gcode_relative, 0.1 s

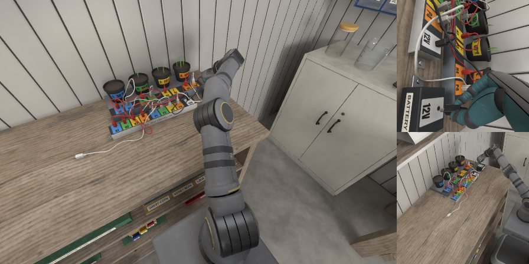R 619 -302 85, 31 -34 -89, 76 64 2, 2, tips 11 27 105, 15 46 106, 5 38 53. Base. Head -30 49. Camera 7 118 570, 57 -33 -75, -51 -86 0

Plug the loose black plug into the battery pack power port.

G91 G1 X-1.9 Y0.3 Z-0.1 A0.6 B-1.5 C0.0 S0.0
